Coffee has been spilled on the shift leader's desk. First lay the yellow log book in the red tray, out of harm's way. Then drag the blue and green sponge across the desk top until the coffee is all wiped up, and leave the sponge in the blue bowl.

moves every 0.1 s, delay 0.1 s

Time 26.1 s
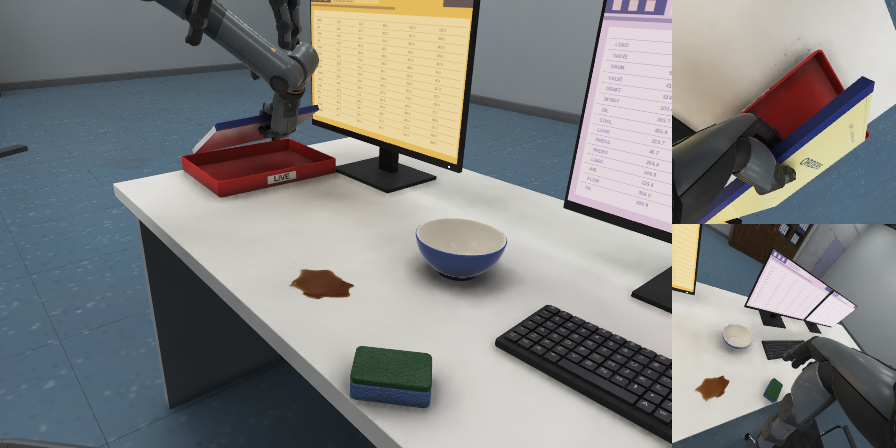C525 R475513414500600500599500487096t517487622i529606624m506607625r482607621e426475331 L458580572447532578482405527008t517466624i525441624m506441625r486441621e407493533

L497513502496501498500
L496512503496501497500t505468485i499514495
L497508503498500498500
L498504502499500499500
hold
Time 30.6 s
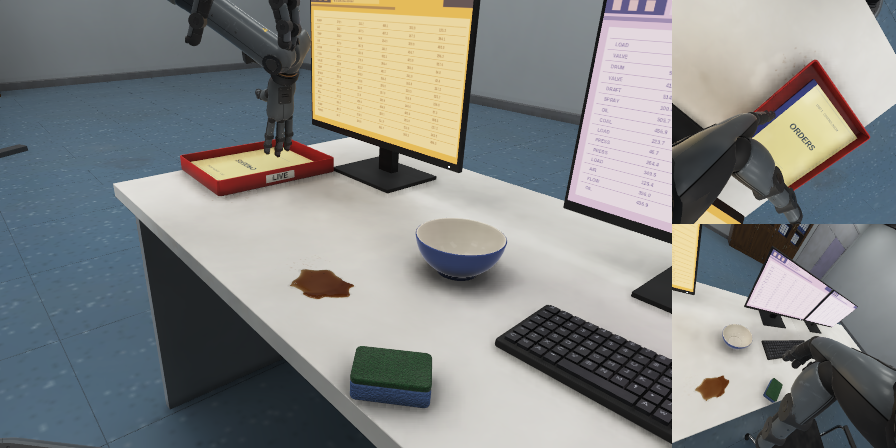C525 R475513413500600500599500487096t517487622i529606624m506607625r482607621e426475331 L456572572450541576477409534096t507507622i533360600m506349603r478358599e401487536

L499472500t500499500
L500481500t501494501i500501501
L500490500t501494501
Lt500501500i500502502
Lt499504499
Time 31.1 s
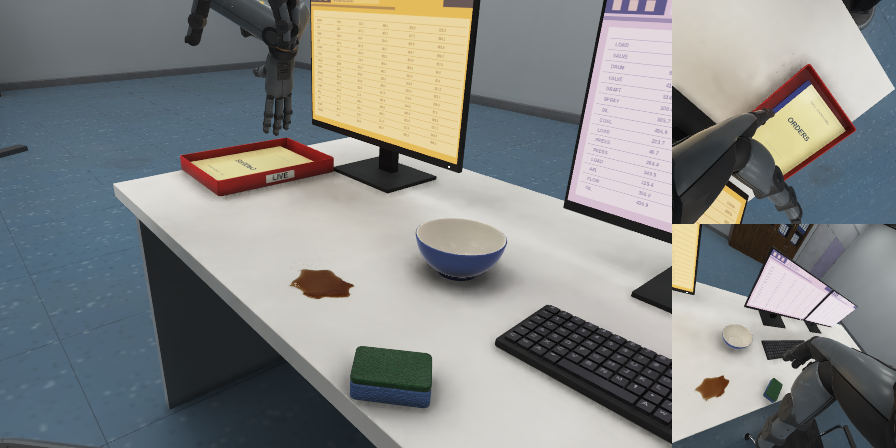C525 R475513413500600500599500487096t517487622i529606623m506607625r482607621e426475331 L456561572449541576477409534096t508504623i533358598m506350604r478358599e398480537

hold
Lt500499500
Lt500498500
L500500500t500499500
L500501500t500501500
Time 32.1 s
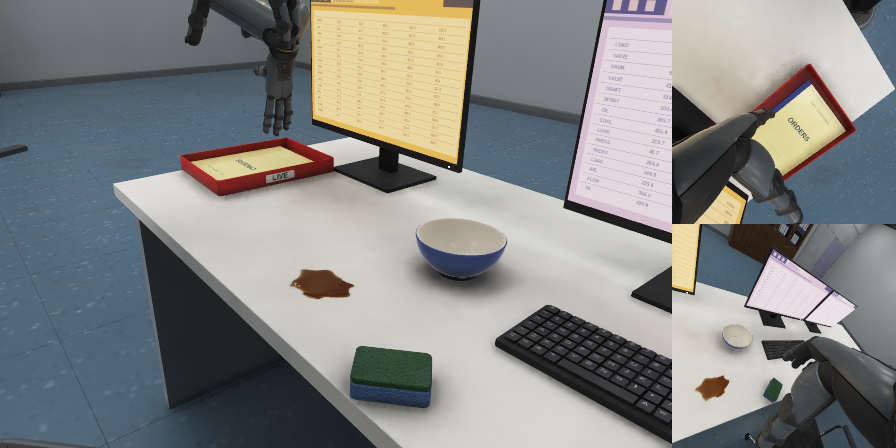C525 R475513413500600500599500487096t517487622i529606624m506607625r482607621e426475331 L456561572449541576477409534096t507507622i533359599m506350604r478358599e398481537

R498500490500501500500 L503498490498501500500i496535525
R495500480500503500500 L506496480496503500500i496532521m500530514
R491499468500504500500 L510493467494504499500m500515503r501515507
R489499458500505500500 L513491457492504499500m500509501r501510504
R488500452500506500500 L514490451491505499500
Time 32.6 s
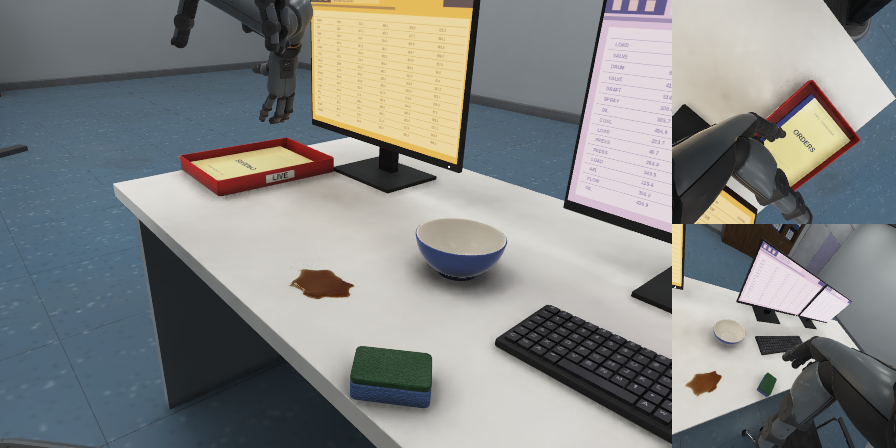C525 R472513403501600500598499482096t517487622i529606623m506607625r482607621e423475324 L460559561453547575478412541096t517512622i529397624m506389624r482388620e398480537

R488500450500506501500 L515491450490505499500
R488500451500506501500 L515491450490505499500e510498496
R488500452500506500500 L516491450490505499500
R488499451500506500500 L516491450490505499500
R488500450499506501500 L515491450490505499500
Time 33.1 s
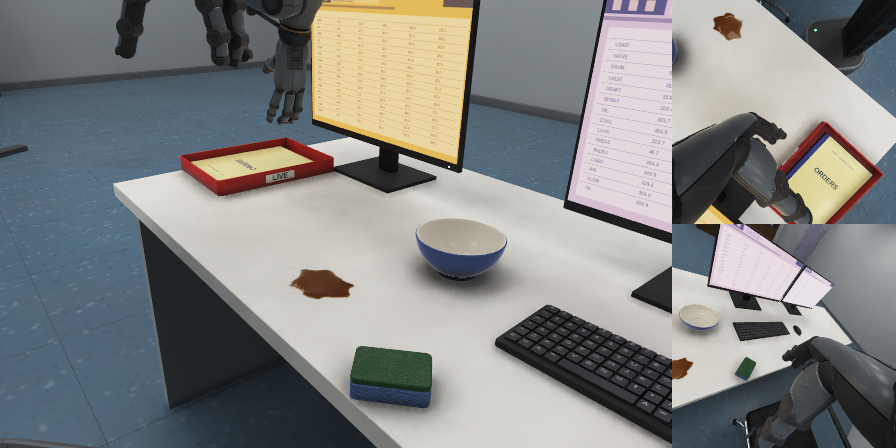C525 R466513375501600500596499471096t517487622i529606623m506607625r482607621e405474304 L469554533462561569482421559096t517512622i529398625m506393624r482393621e402479535

R488500451499506501500 L515491450490505498500
R488500451500506500500 L515492451491506497500
R488499451500506500500 L516491451491506497500
R488499452500506500500 L515490450491505497500
R489499455500506500500 L515491451491505497500e518504489
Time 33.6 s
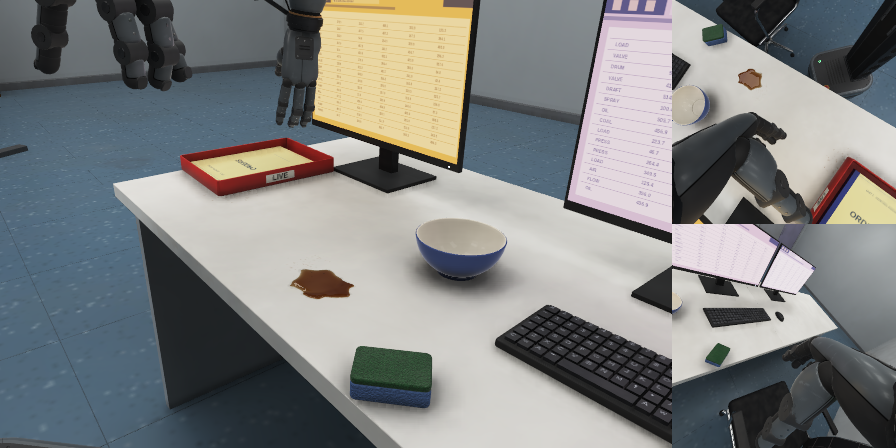C525 R459513348501600500592500460096t517487622i529606623m506607625r482607621e379470291 L478550505472574561486434574096t517512622i529398625m506393624r482393621e410482532

R490500461500505501500 L516491451490506497500e518503488
R493500471499504501500 L516491451491506497500
R497500483 L516492451491506497500
R499500493500501500500 L516492451491506496500
L516492452491505495500
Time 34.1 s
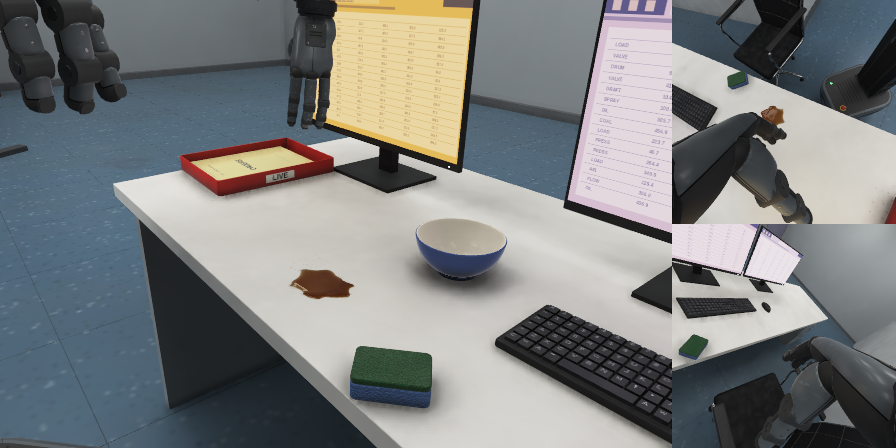C525 R455513332500600499589500454096t517487622i529606623m506607625r482607621e361465290 L486545477482585550492448585096t517513622i529398625m506393624r482393621e421486524

L516491451491505495500
L515491451491506495500
L515491451492506495500e518502479
L515491451492505495500
L515491451492506495500
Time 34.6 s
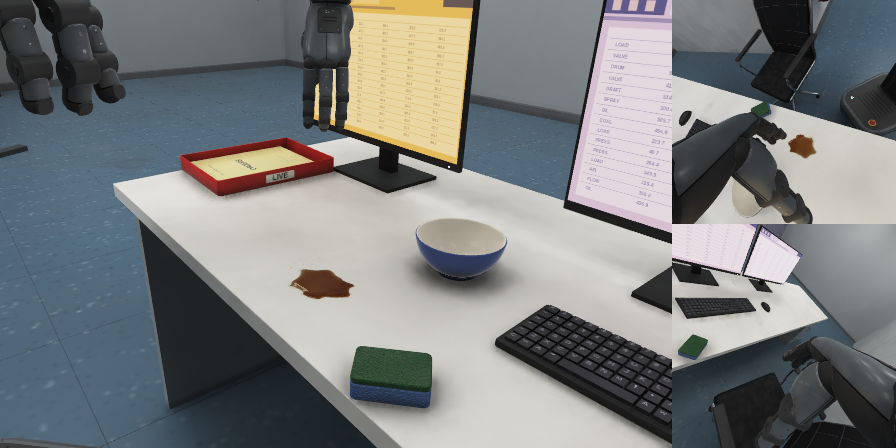C525 R455513332500600500589500454096t517487622i529606623m506607625r482607621e360465291 L495540449495593536497463593096t517513622i529398625m506393624r482393621e432489513

L516491451491506494500
L515492451491505494500
L515492451492505494500
L515491451492506494500e512500471
L515491451492506493500
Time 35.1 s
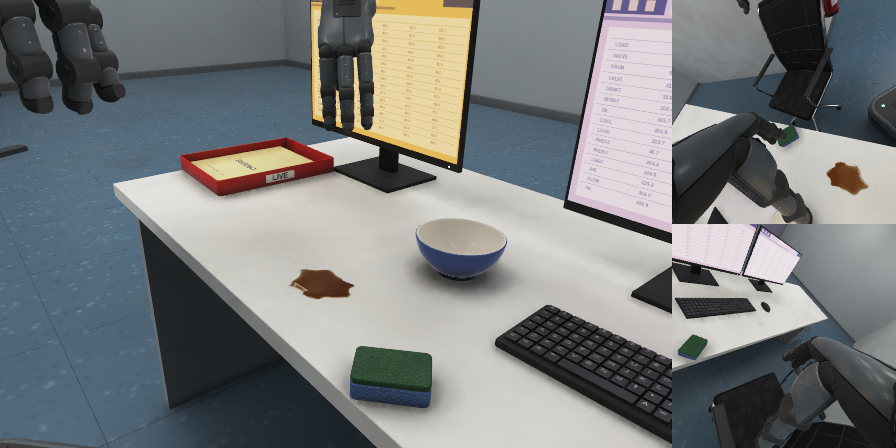C525 R455513332500600500589500454096t517487622i529606623m506607625r482607621e360465291 L504535421507597521504478598096t517513622i529398625m506393624r482393621e441492498

L515492450492505493500
L515492451492504493500
L516491451492505492500
L515492452492505492500
L514492454492504493500
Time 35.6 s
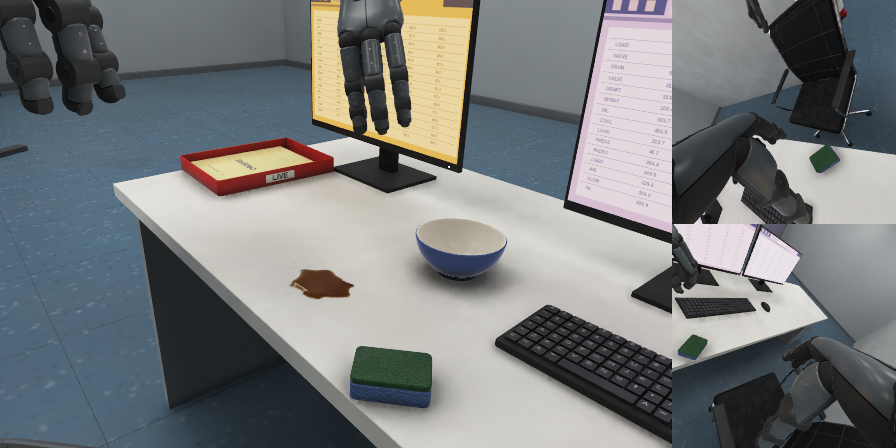C525 R455513332500600500589500454096t517487622i529606623m506607625r482607621e360465291 L513531392521598505512492599096t517513622i529398625m506393624r482393621e446492478

L513493461494504494500
L510495472496503495500e500493474
L506496483497502497500
L502498494
hold
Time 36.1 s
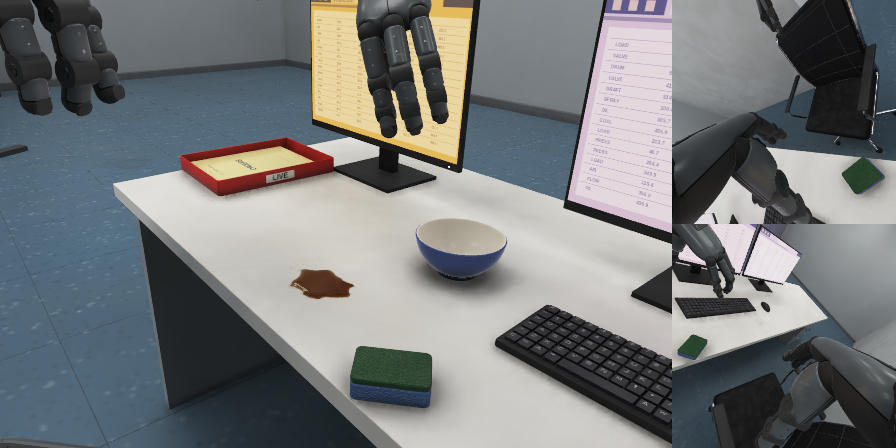C525 R455513332500600500589500454096t517487622i529606623m506607625r482607621e360464291 L518528375528596496517499599096t517513622i529398625m506393624r482393621e447490462

hold
hold
hold
hold
hold
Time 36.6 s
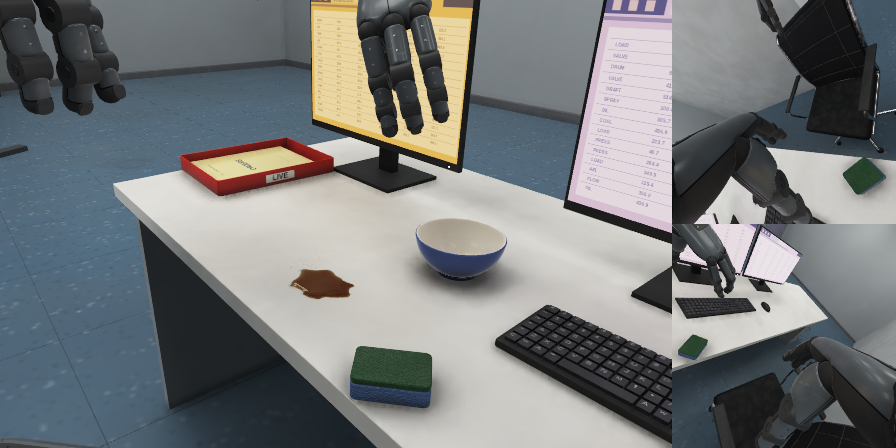C525 R455513332500600500589500454096t517487622i529606623m506607625r482607621e360465291 L518528376529596495517500599096t517513622i529398625m506393624r482393621e447490462

L500500500
R500502500 L500503500
R500507500e500507500 L500507500e500508501
R500513500e500513500 L500512500e500514501
R500516500e500518500 L500516500e500518501
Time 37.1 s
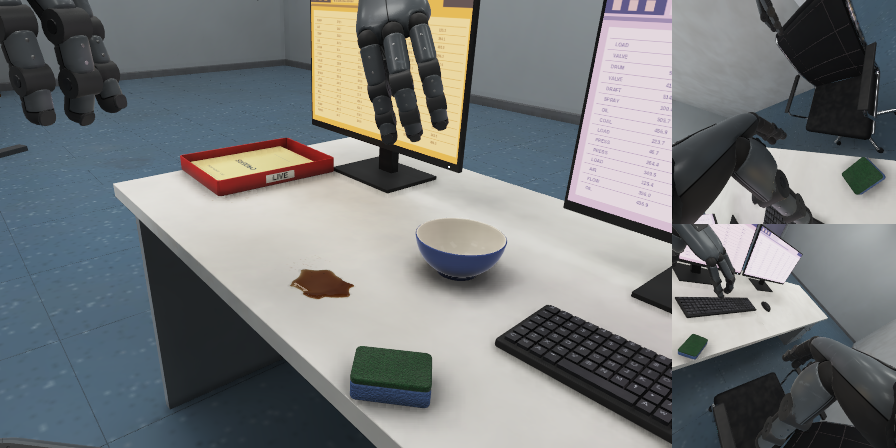C525 R455515332500600500589500454096t517487622i529606623m506607625r482607621e360466291 L518531376529596495517500599096t517513622i529398625m506393624r482393621e447491462

R500519500e500520500 L500520500e500520501
R500524500e500522500 L500524500e500523501
R500528500e500523500 L500527500e500525501
R500527501e500523500 L500527500e500525501
R500523501e500522500 L500523500e500523501
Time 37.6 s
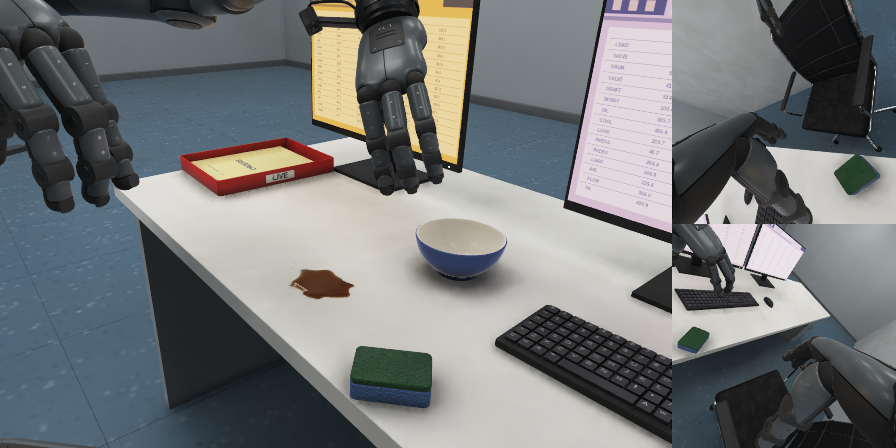C525 R455529332500600500589500454096t517487622i529606623m506607625r482607621e360477291 L518544376529596495517500599096t517513622i529398625m506393624r482393621e447503462

R500521500e500522500 L500521500e500522501
R499521500e500522500 L499521500e500522501
R499521500e500522500 L500521500e500522501
R500522500e500522500 L500521500e500522501
R500522500e500522500 L500521500e500522501
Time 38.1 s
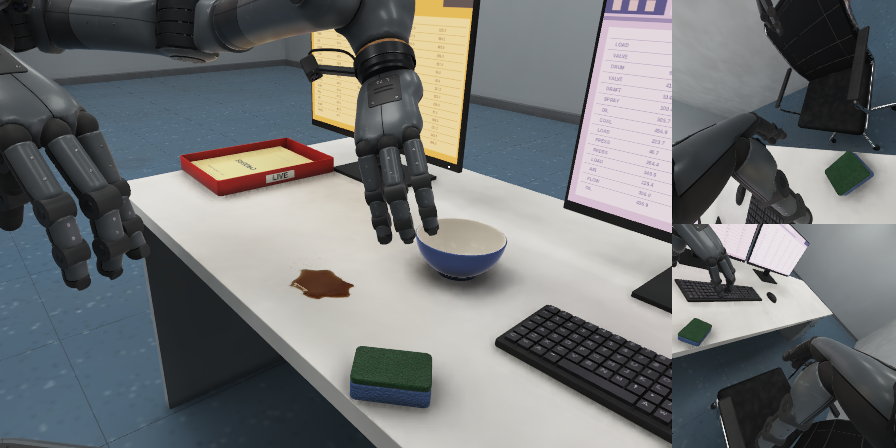C525 R455541332500600500589500454096t517487622i529606623m506607625r482607621e361489291 L518556376529596495517500599096t517513622i529398625m506393624r482393621e447515462

R500521500e500522500 L500521500e500522501
R500520500e500522500 L500521500e500522501
R500522500e500522500 L500522500e500522501
R499523500e500523500 L500523500e500523501
R500522500e500523500 L500522500e500523501
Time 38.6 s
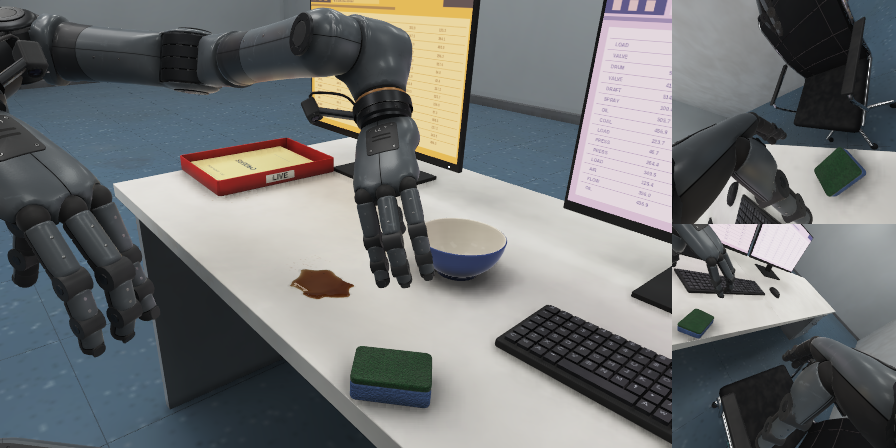C525 R455553332500600500589500454096t517487622i529606623m506607625r482607621e361502291 L518568376529596495517500599096t517513622i529398625m506393624r482393621e447528462

R500521500e500522500 L500521500e500522501
R500522501e500522500 L500522500e500522501
R499522500e500522500 L500522500e500523501
R500520500e500522500 L500520500e500522501
R500518500e500522500 L500517500e500520501
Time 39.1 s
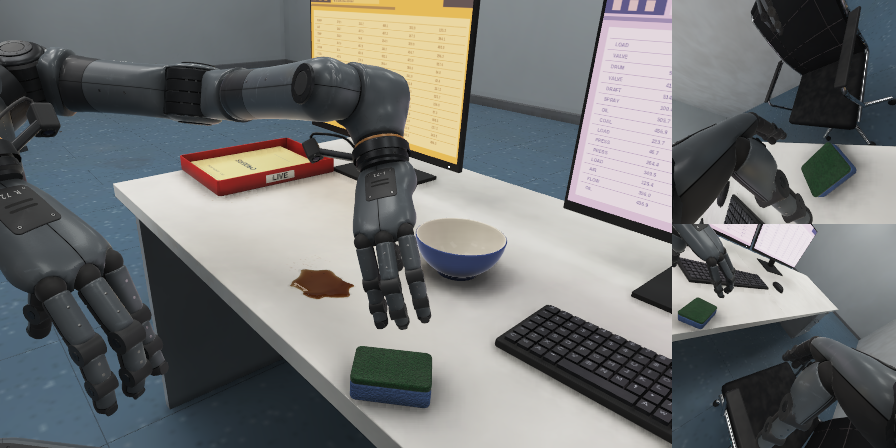C525 R455565332500600500589500454096t517487622i529606623m506607625r482607621e360514291 L518581376529596495517500599096t517513622i529398625m506393624r482393621e447540462

R500513500e500518500 L500513500e500516501
R500508500e500511500 L500508500e499510500
hold
hold
hold
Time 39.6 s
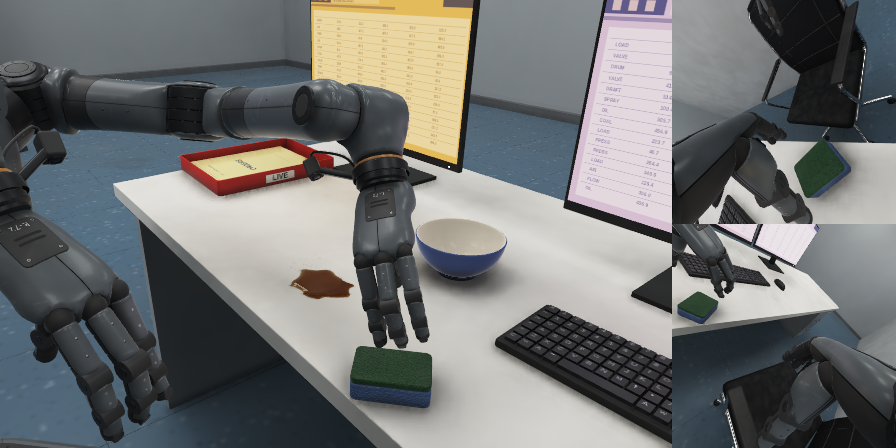C525 R455570332500600500589500454096t517487622i529606623m506607625r482607621e360522291 L518585376529596495517500599096t517513622i529398625m506393624r482393621e447547461

hold
hold
hold
hold
hold
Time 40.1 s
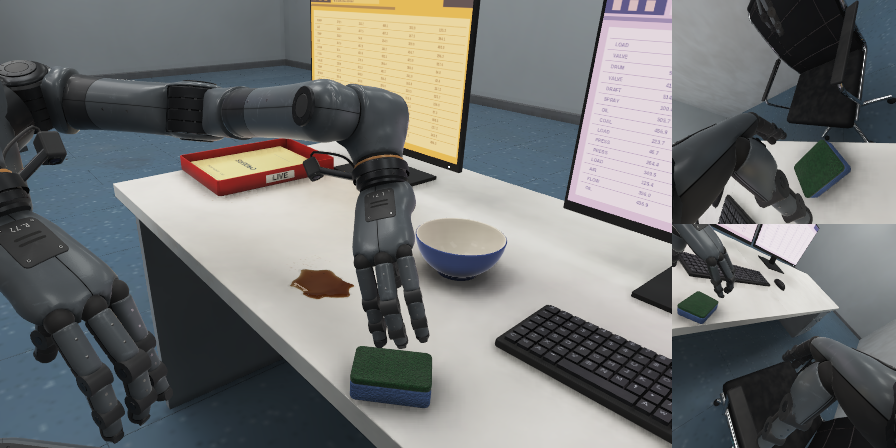C525 R455570332500600500589500454096t517487622i529606623m506607625r482607621e360522291 L518585376529596495517500599096t517513622i529398625m506393624r482393621e447547461

hold
hold
hold
hold
hold
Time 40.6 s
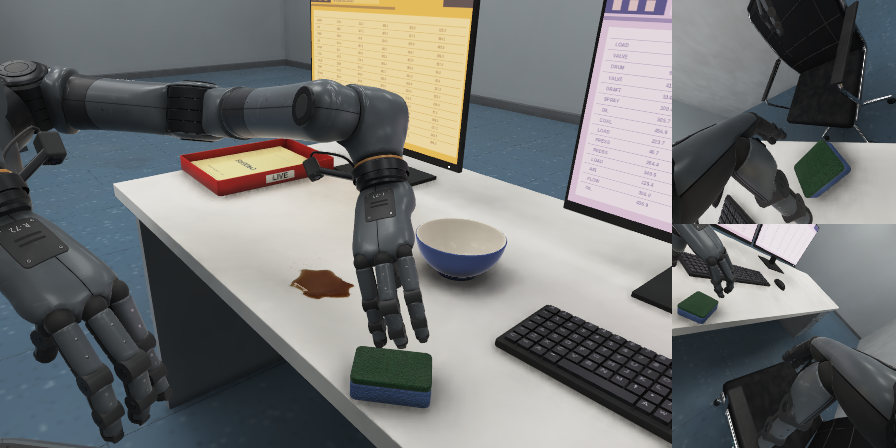C525 R455571332500600500589500454096t517487622i529606623m506607625r482607621e360522291 L518585376529596495517500599096t517513622i529398625m506393624r482393621e447547461

hold
hold
hold
hold
hold
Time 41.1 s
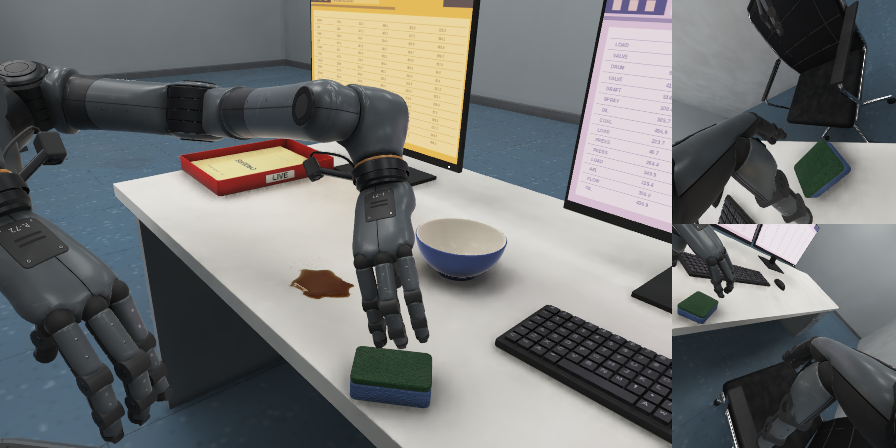C525 R455571332500600500589500454096t517487622i529606623m506607625r482607621e360522291 L518585376529596495517500599096t517513622i529398625m506393624r482393621e447547461

hold
hold
hold
hold
hold
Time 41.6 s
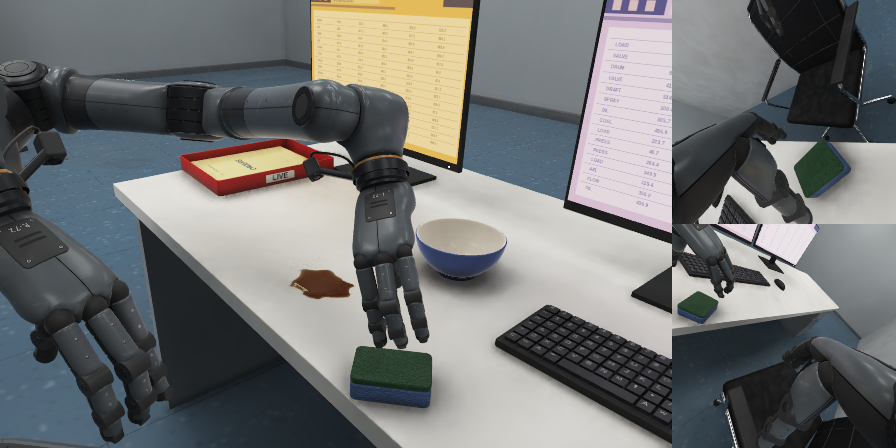C525 R455571332500600500589500454096t517487622i529606623m506607625r482607621e360522291 L518585376529596495517500599096t517513622i529398625m506393624r482393621e447547461

hold
hold
hold
hold
hold
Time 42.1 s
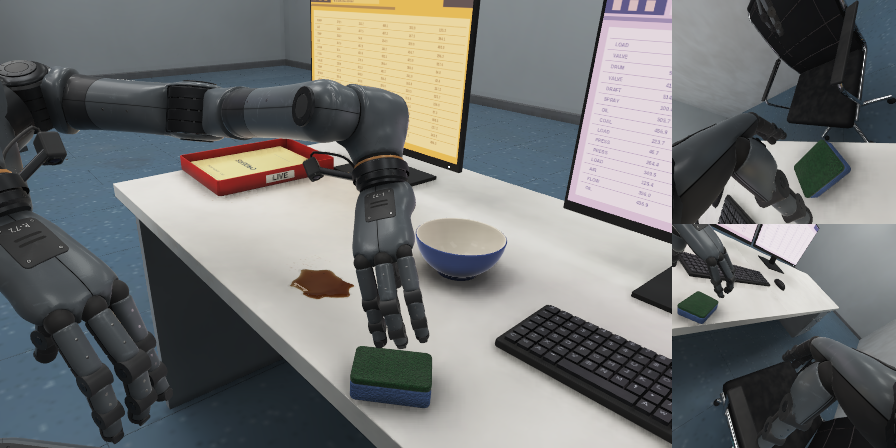C525 R455571332500600500589500454096t517487622i529606623m506607625r482607621e360522291 L518585376529596495517500599096t517513622i529398625m506393624r482393621e447547461

hold
hold
hold
hold
hold
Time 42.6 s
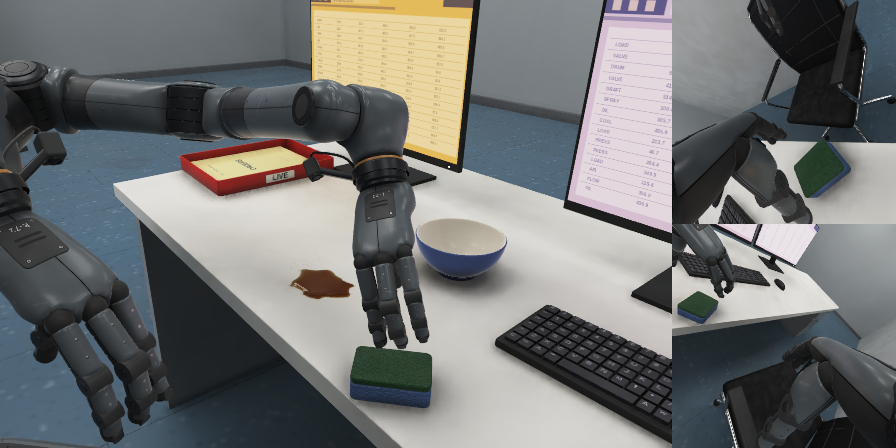C525 R455571332500600500589500454096t517487622i529606623m506607625r482607621e360522291 L518585376529596495517500599096t517513622i529398625m506393624r482393621e447547461

hold
hold
hold
hold
hold
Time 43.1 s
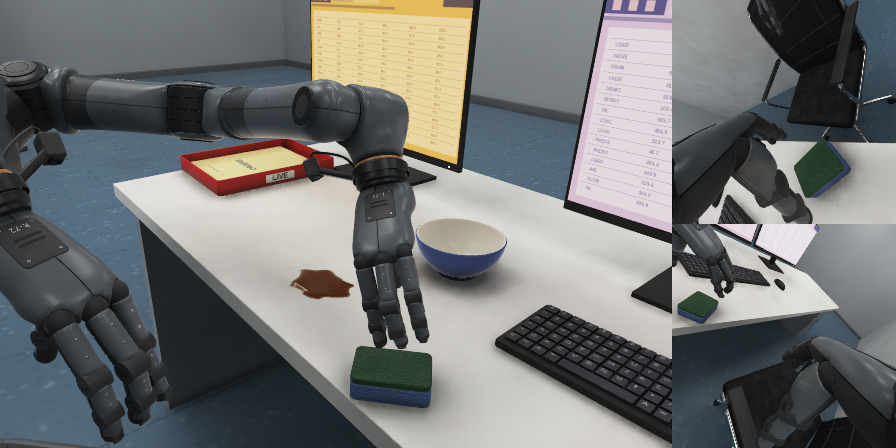C525 R455571332500600500589500454096t517487622i529606623m506607625r482607621e360522291 L518585376529596495517500599096t517513622i529398625m506393624r482393621e447547461

hold
hold
hold
hold
hold
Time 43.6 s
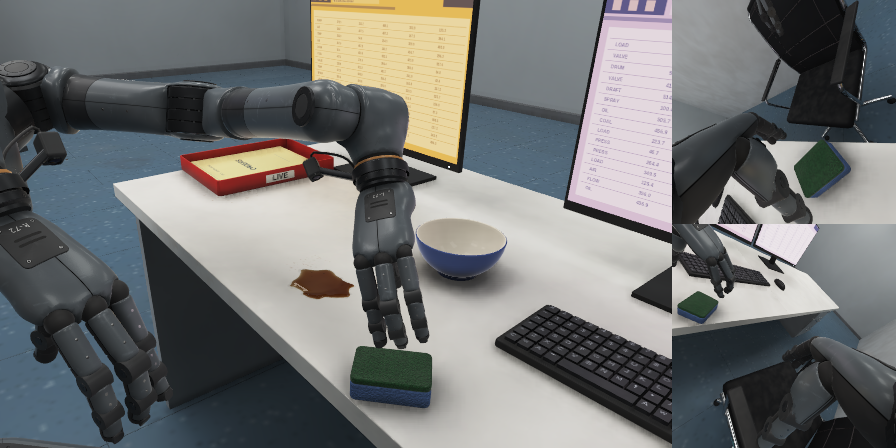C525 R455571332500600500589500454096t517487622i529606623m506607625r482607621e360522291 L518585376529596495517500599096t517513622i529398625m506393624r482393621e447547461

hold
hold
hold
hold
hold
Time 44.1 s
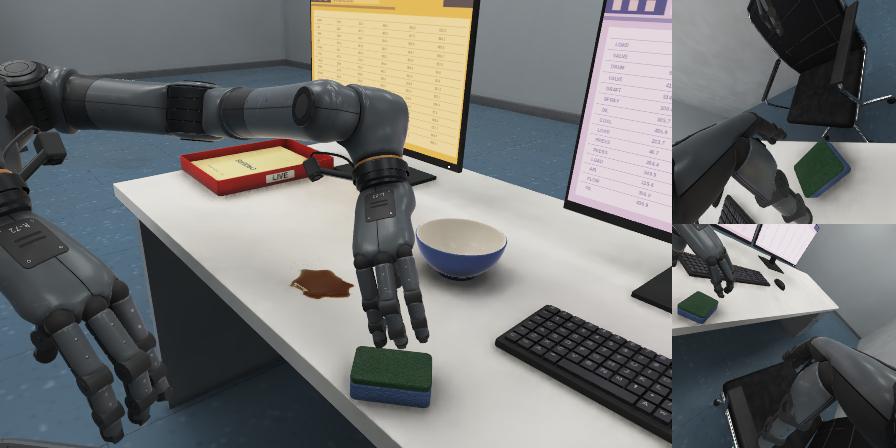C525 R455571332500600500589500454096t517487622i529606623m506607625r482607621e360522291 L518585376529596495517500599096t517513622i529398625m506393624r482393621e447547461

hold
hold
hold
hold
hold
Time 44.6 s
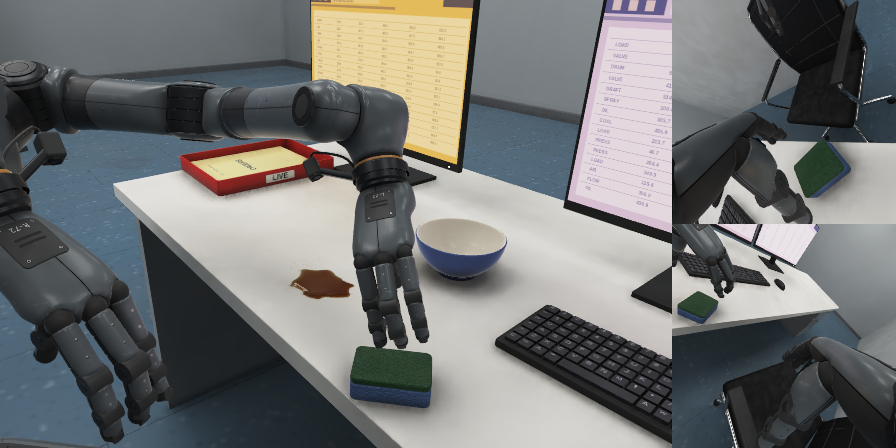C525 R455571332500600500589500454096t517487622i529606623m506607625r482607621e360522291 L518585376529596495517500599096t517513622i529398625m506393624r482393621e447547461

hold
hold
hold
hold
hold
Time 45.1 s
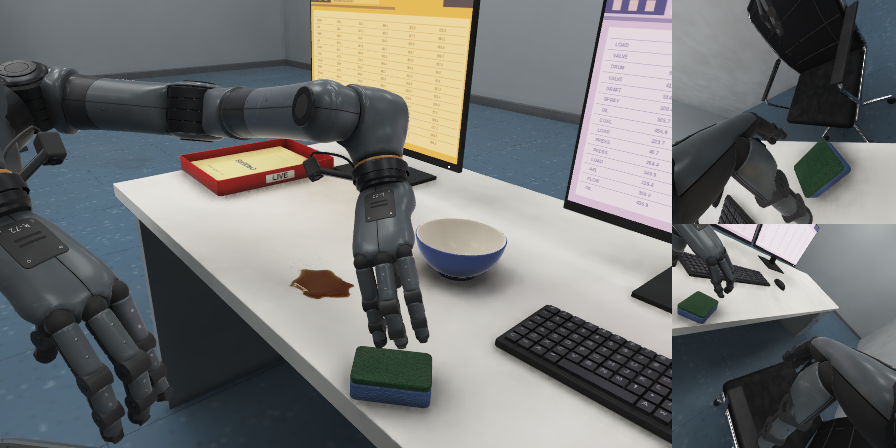C525 R455571332500600500589500454096t517487622i529606623m506607625r482607621e360522291 L518585376529596495517500599096t517513622i529398625m506393624r482393621e447547461

hold
hold
hold
hold
hold
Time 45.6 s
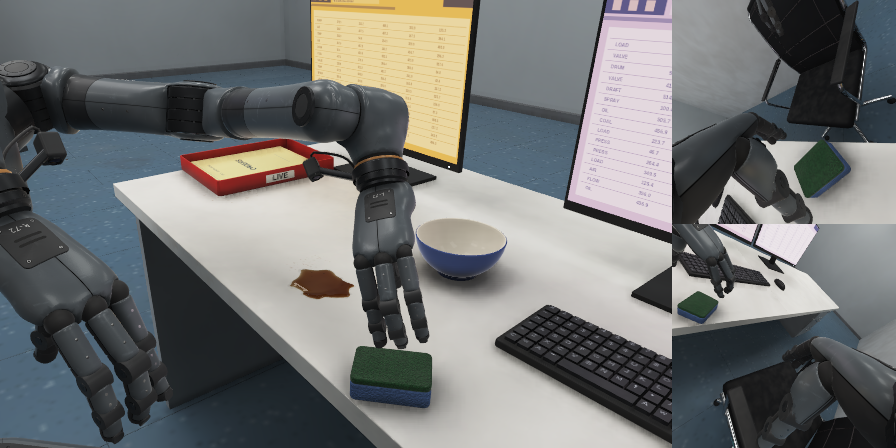C525 R455571332500600500589500454096t517487622i529606623m506607625r482607621e360522291 L518585376529596495517500599096t517513622i529398625m506393624r482393621e447547461

hold
hold
hold
hold
hold
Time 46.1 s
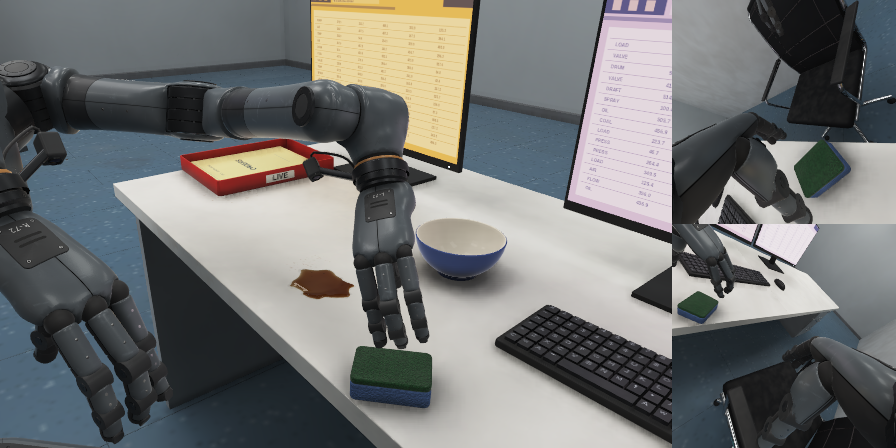C525 R455571332500600500589500454096t517487622i529606623m506607625r482607621e360522291 L518585376529596495517500599096t517513622i529398625m506393624r482393621e447547461

hold
hold
hold
hold
hold
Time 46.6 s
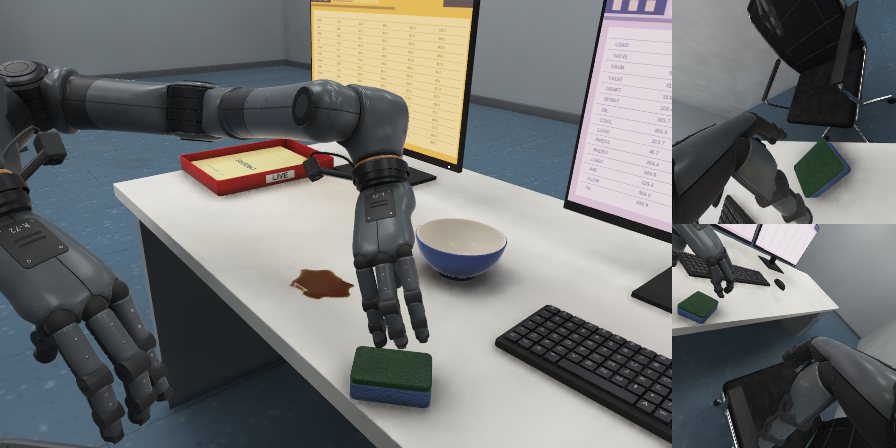C525 R455571332500600500589500454096t517487622i529606623m506607625r482607621e360522291 L518585376529596495517500599096t517513622i529398625m506393624r482393621e447547461

hold
hold
hold
hold
hold
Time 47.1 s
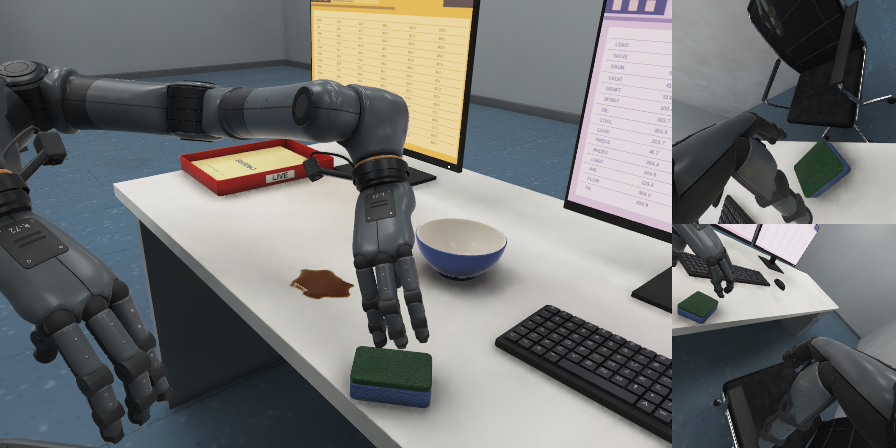C525 R455571332500600500589500454096t517487622i529606623m506607625r482607621e360522291 L518585376529596495517500599096t517513622i529398625m506393624r482393621e447547461

hold
hold
hold
hold
hold
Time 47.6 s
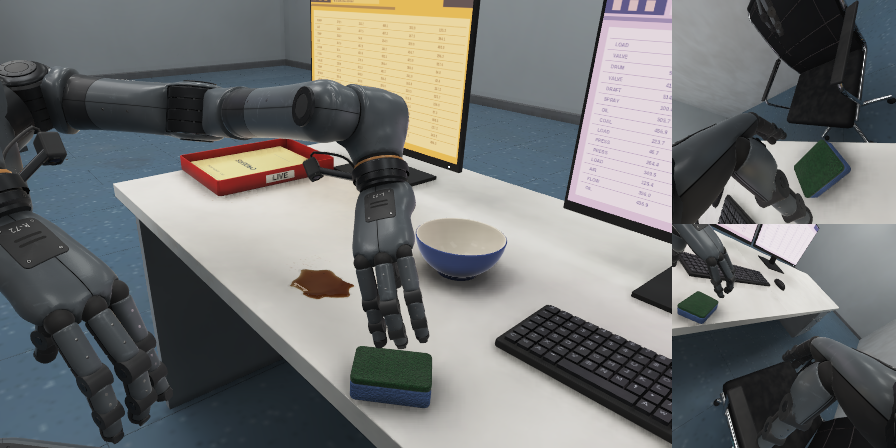C525 R455571332500600500589500454096t517487622i529606623m506607625r482607621e360522291 L518585376529596495517500599096t517513622i529398625m506393624r482393621e447547461

hold
hold
hold
hold
hold
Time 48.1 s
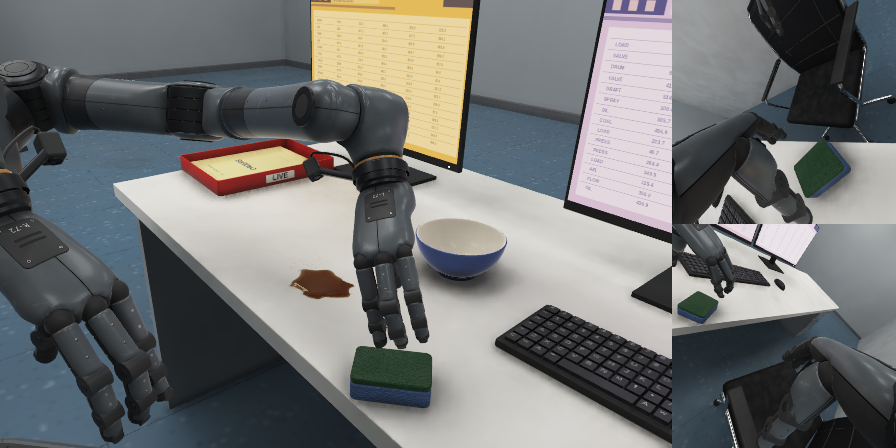C525 R455571332500600500589500454096t517487622i529606623m506607625r482607621e360522291 L518585376529596495517500599096t517513622i529398625m506393624r482393621e447547461

hold
hold
hold
hold
hold
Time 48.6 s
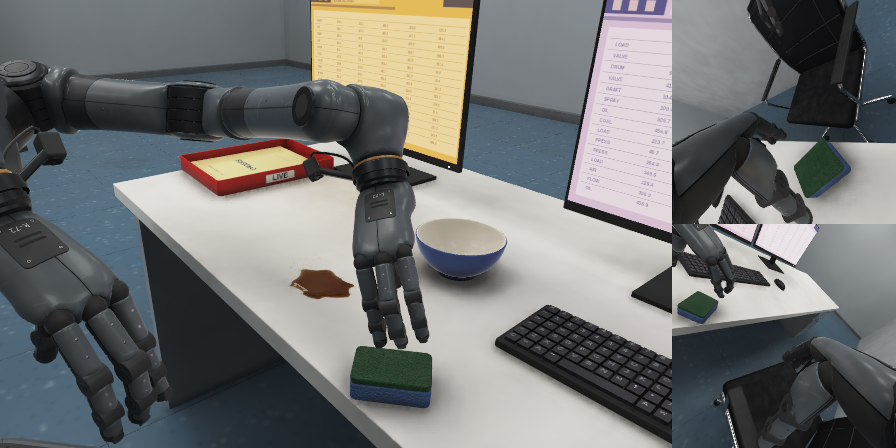C525 R455571332500600500589500454096t517487622i529606623m506607625r482607621e360522291 L518585376529596495517500599096t517513622i529398625m506393624r482393621e447547461

hold
hold
hold
L499507499t500491502i500502500m500504500r500504500
L499515499t500485502i499507500m500510500r501509500
